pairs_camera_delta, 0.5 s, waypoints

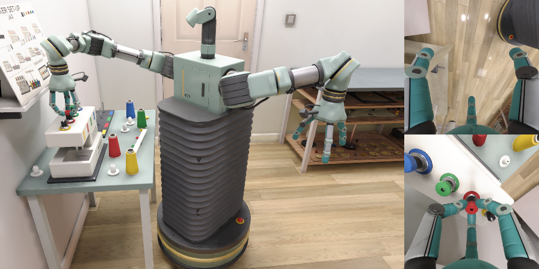R -517 -89 1100, -4 89 46, 28 45 -85, 19, tips 0 -17 146, 15 8 147, -16 9 146. L 365 32 881, -3 89 46, -75 -33 58, 142, tips 0 82 147, 71 -41 147, -71 -41 147. Base. Camera 698, 3 -89 -46

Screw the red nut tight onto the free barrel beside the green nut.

R: position x=+0 y=-1 z=+0 rotation rx=-2.1 ry=+61.7 rz=+31.9 grip=-15 thumb thumb_x=+0 thumb_y=+12 thumb_z=-6 index index_x=-17 index_y=-9 index_z=-10 middle middle_x=+15 middle_y=-9 middle_z=-8 | L: position x=+0 y=+0 z=+0 rotation rx=+0.0 ry=+0.0 rz=-0.1 | base forward=+0 left=+0 turn_left=+0.0
